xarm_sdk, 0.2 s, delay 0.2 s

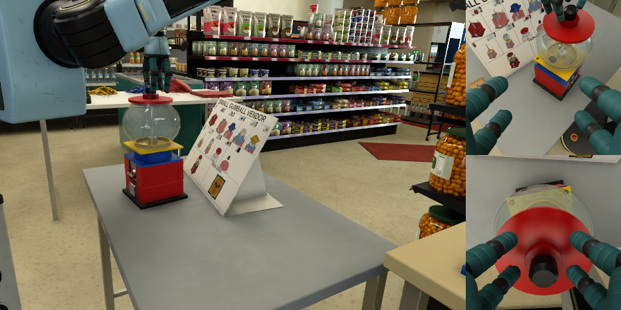R 383 -26 328, 0 0 -100, -45 -90 0, 46, tips 19 -31 131, 19 31 131, -19 31 131, -19 -31 131. L 341 214 388, 27 -71 -65, -93 -36 0, 64, tips 19 40 131, 19 -40 131, -19 -40 131, -19 40 131. Base. Camera -263 -770 432, 77 56 -30, 60 -80 3
right.set_servo_cartesian([382.6, -25.5, 328.3, 179.9, 0.2, -26.5])
right.set_gripper_position(351)
right.move_thumb(18.7, -30.9, 130.7)
right.move_index(18.6, 31.4, 131.1)
right.move_middle(-18.6, 30.7, 130.6)
right.move_ring(-18.6, -31.2, 130.6)
left.set_servo_cartesian([340.9, 213.6, 387.6, 180.0, -49.5, -69.1])
left.set_gripper_position(485)
left.move_thumb(19.0, 40.0, 131.1)
left.move_index(18.6, -39.9, 130.9)
left.move_middle(-18.6, -39.5, 131.2)
left.move_ring(-18.6, 39.6, 131.2)
base.move(0.0, 0.0, 0.0)

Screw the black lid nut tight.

right.set_servo_cartesian([380.9, -6.0, 328.8, 180.3, 0.1, 35.4])
right.set_gripper_position(353)
right.move_thumb(18.7, -30.7, 130.7)
right.move_index(18.6, 31.2, 131.2)
right.move_middle(-18.6, 31.0, 130.6)
right.move_ring(-18.6, -31.0, 130.6)
left.set_gripper_position(483)
left.move_thumb(19.0, 39.9, 131.1)
left.move_index(18.6, -39.6, 130.9)
left.move_middle(-18.6, -40.0, 131.2)
left.move_ring(-18.6, 39.8, 131.2)
